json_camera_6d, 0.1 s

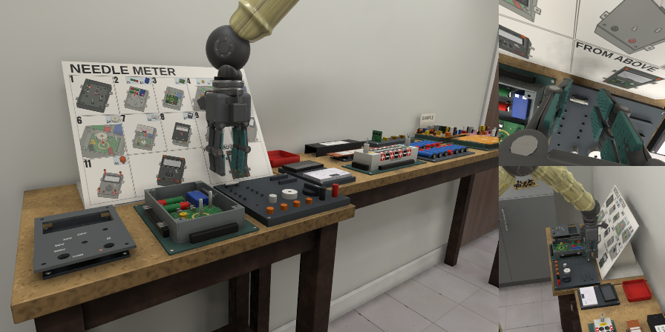R -45 -5 679, -2 97 26, 84 -13 53, 40. Camera 219, 2 -97 -26
{"arm": {"position": [-0.045, -0.005, 0.679], "rotation": [-0.541, -0.228, 0.810, 0.841, -0.129, 0.526], "gripper": 0.040}}

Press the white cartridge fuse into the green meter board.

{"arm": {"position": [-0.045, -0.001, 0.680], "rotation": [-0.539, -0.228, 0.811, 0.842, -0.127, 0.524], "gripper": 0.040}}
